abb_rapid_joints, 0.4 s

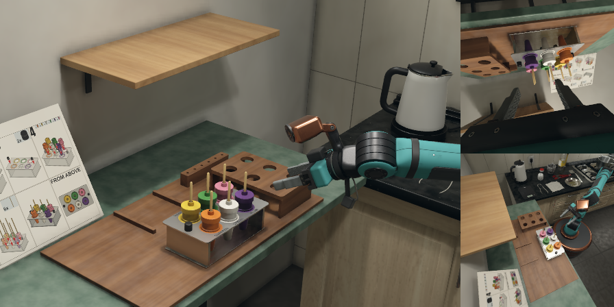R joints -50 -38 126 -35 38 40, 373 255 1090, 78 40 -48, -45 89 0, 70. Camera -778 1282 1885, 72 -54 -43, -58 -81 4
MoveAbsJ [-50.4,-37.9,126.3,-34.8,37.9,40.5], vmax, fine, tool0;
g_MoveTo 69.7;

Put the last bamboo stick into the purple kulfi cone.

Stop;
